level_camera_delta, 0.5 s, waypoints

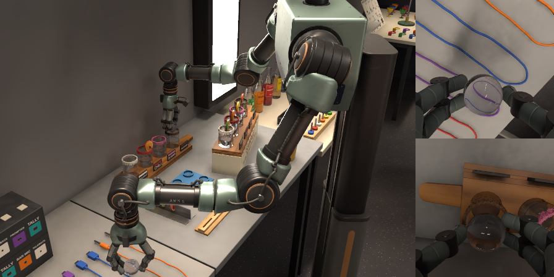R -149 858 1672, 0 100 0, -37 0 -93, 35, tips 0 -26 145, 12 26 147, -12 26 147. L -197 859 867, 0 100 -1, 100 0 -3, 35, tips 0 26 146, 12 -26 146, -12 -26 146. Base. Camera 970, 0 48 88, 100 0 0

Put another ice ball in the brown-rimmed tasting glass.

R500503499500500500498t500500500 L500500499500500500486t500496499i500504499m500504499 B500500500
